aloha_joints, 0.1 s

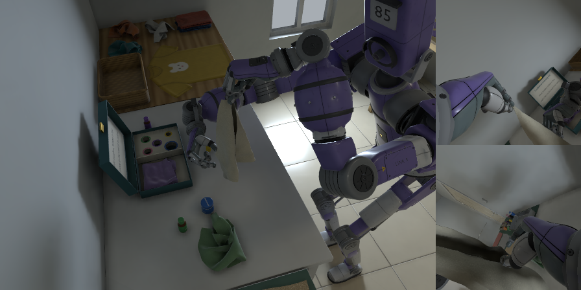R joints 95 20 -48 46 133 -73 14, 616 -4 240, -57 82 0, 81 56 -17, 12, tips 15 28 125, 15 66 126, 7 43 74, -10 40 66. L joints 123 16 -41 100 43 -102 36, 573 15 473, 43 -6 -90, -85 31 -42, 0, tips 11 -44 125, 20 -50 125, 6 -45 63, -10 -43 56. Torso joints 370. Base. Camera 750 624 971, -15 -68 -72, -96 27 -5
[2.151, 0.280, -0.718, 1.737, 0.757, -1.773, 0.636, 0.00, 0.011, -0.044, 0.125, 0.020, -0.050, 0.125, 0.006, -0.045, 0.063, -0.010, -0.043, 0.056, 1.662, 0.352, -0.837, 0.809, 2.316, -1.277, 0.252, 0.13, 0.015, 0.028, 0.125, 0.015, 0.066, 0.126, 0.007, 0.043, 0.074, -0.010, 0.040, 0.066, 0.370, 0.000, 0.000, 0.000]

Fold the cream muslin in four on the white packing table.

[2.151, 0.280, -0.718, 1.737, 0.757, -1.773, 0.635, 0.00, 0.017, -0.058, 0.120, 0.019, -0.036, 0.120, 0.006, -0.044, 0.063, -0.010, -0.043, 0.055, 1.661, 0.345, -0.838, 0.815, 2.311, -1.266, 0.257, 0.12, 0.015, 0.028, 0.124, 0.015, 0.066, 0.126, 0.007, 0.044, 0.074, -0.010, 0.040, 0.066, 0.370, 0.000, 0.000, 0.000]
